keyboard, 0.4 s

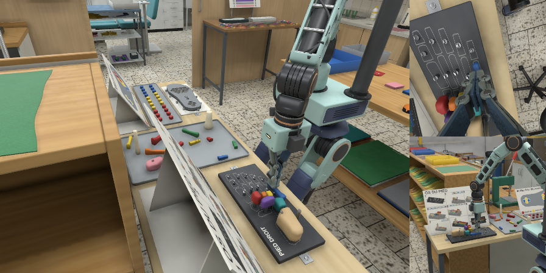R 199 474 513, 0 100 -1, 92 0 38, 0. Base. Camera 1389, 1 55 83, 100 -3 0

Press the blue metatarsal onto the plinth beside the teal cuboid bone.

> r1
